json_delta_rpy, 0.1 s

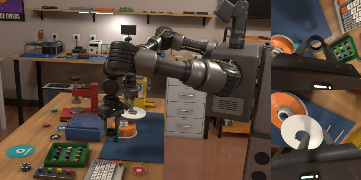R 553 -12 105, 5 -8 -100, 78 -62 9, 45. L 510 288 104, 0 0 -100, 44 90 0, 57. Camera -10 1337 643, 35 -89 -29, -93 -37 3

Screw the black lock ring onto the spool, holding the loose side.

{"right": {"position": {"x": 0.0, "y": 6.3, "z": -0.3}, "rotation": {"roll": 0.0, "pitch": -0.3, "yaw": -4.5}, "grip": 0.32}, "left": {"grip": 0.42}}
